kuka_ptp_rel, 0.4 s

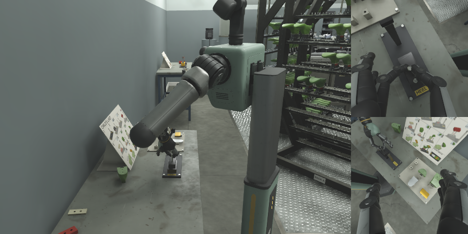R joints 95 77 -96 110 -59 27 141, 497 -285 332, 13 61 -78, 98 -20 1, 126, tips 0 -75 145, 23 74 147, 0 74 147, -23 74 147. L joints 30 50 -66 117 -51 -24 128, 361 67 81, 7 -53 -85, -100 -1 -7, 2, tips 0 11 144, 23 -80 145, 0 -8 146, -23 -80 145. Torso joints 927. Base. Camera -428 1234 773, 52 -79 -32, -84 -54 -1

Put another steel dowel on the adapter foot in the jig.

L: PTP_REL {A1 -0.62, A2 -0.41, A3 -0.28, A4 -1.18, A5 0.99, A6 -0.02, A7 -1.38}
L: GRIP(0.0)
